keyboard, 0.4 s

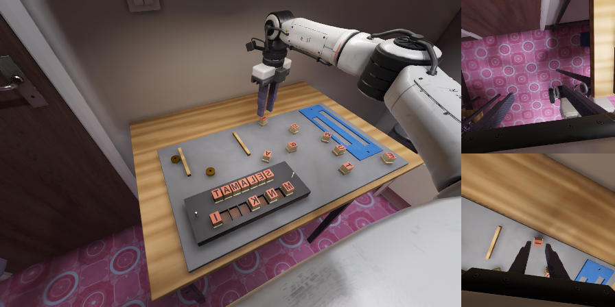R 126 384 574, 0 100 0, 76 0 66, 38. L -418 320 34, 0 100 0, 90 0 43, 128. Base. Head -25 47. Camera 460, 0 73 68, 100 0 0

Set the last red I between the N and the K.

R> f4 w1
